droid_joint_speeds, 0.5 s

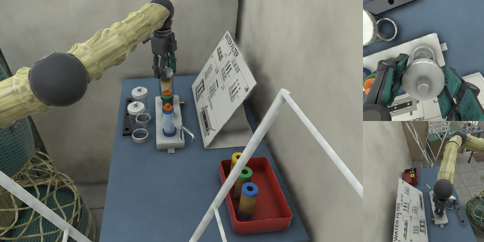R joints 113 2 83 80 -66 -88 -79, 701 251 179, 0 1 -100, 42 91 1, 56. Torso joints 442. Camera 870 -713 721, -9 77 -63, 100 9 -3

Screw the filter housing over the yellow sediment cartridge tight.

[0.16, -0.03, -0.22, 0.00, 0.21, 0.16, 1.90, 0.61, 0.001]
